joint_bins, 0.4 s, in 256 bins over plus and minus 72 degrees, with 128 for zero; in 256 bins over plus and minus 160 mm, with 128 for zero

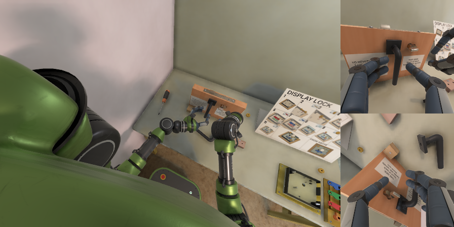R joints -29 -5 122 -46 -72 -111, 522 -84 150, 47 9 -88, -73 59 -34, 36, tips 0 -27 145, 12 26 146, -12 26 146. L joints -10 -19 107 84 -51 8, 516 34 138, 93 -35 -13, -35 -94 1, 36, tips 0 27 146, 12 -26 147, -12 -26 146. Torso joints 637. Base. Camera 90 30 825, 43 22 -88, 46 -89 0

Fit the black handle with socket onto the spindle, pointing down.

121 132 121 138 116 111 73 128 128 128 128 128 128 128 128 128 147 157 122 137 76 147 73 128 128 128 128 128 128 128 128 128 128 128 128 128
